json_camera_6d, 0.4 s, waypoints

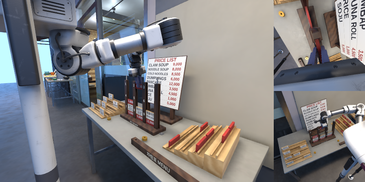R 18 -38 866, 18 94 30, 78 -32 54, 13. Base. Camera 391, -1 -98 -18
{"arm": {"position": [0.018, -0.038, 0.866], "rotation": [-0.606, -0.135, 0.784, 0.776, -0.317, 0.545], "gripper": 0.013}, "base": [0.000, 0.000, 0.000]}

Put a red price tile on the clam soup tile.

{"arm": {"position": [0.021, -0.010, 0.871], "rotation": [-0.605, -0.138, 0.784, 0.721, -0.512, 0.467], "gripper": 0.014}, "base": [0.000, 0.000, 0.000]}
